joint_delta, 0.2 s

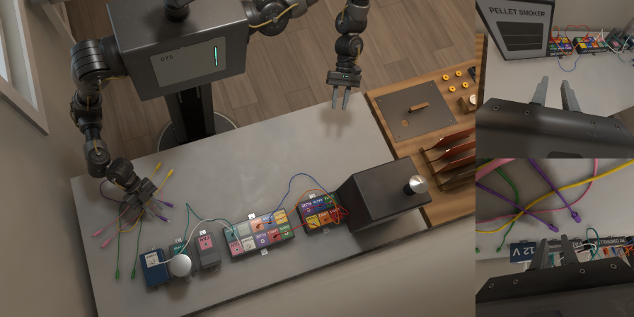R joints -16 18 7 121 -51 -45 -144, 410 -254 53, 63 31 -71, -45 89 0, 26. L joints 39 110 -111 129 29 6 59, 291 484 220, 75 -34 -57, -41 -91 1, 26. Torso joints 845. Base. Camera 778 -95 1489, -31 13 -94, 32 95 2

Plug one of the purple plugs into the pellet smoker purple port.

R592566448444368522571500 L500501504502496498502500 T499 B500500500
